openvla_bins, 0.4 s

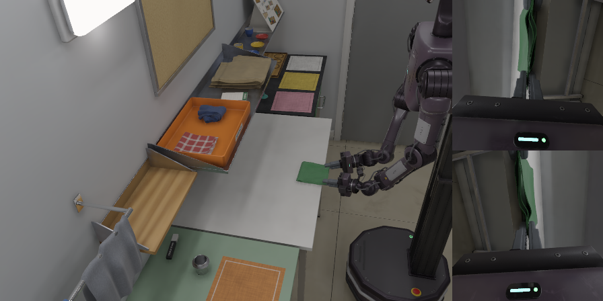R 513 81 2029, -96 19 19, -26 -81 -53, 4. L 482 153 1938, -82 -9 56, 27 81 53, 4. Base. Camera 1324, -8 -80 -59

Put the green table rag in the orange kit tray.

121 104 111 127 132 124 1 119 104 111 128 131 124 0 128 128 128
